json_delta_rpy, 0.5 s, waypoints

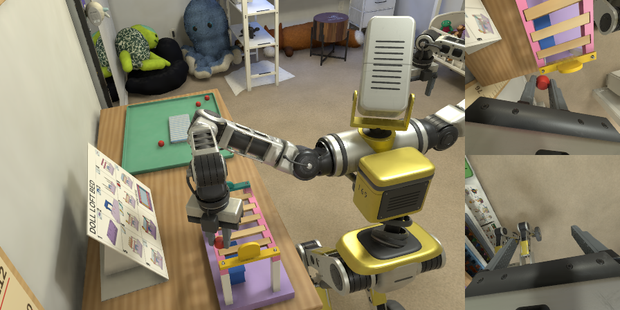R 320 -338 220, 0 0 -100, 0 -100 0, 110. L -175 514 266, 0 0 -100, -50 -86 0, 25. Base. Camera -726 569 913, 79 -15 -60, -24 -97 -8

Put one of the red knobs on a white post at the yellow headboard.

{"right": {"position": {"x": 0.1, "y": 0.0, "z": 0.0}}, "left": {"position": {"x": -4.3, "y": -0.6, "z": -25.2}, "rotation": {"roll": -0.2, "pitch": 0.2, "yaw": -0.3}, "grip": 0.00}}
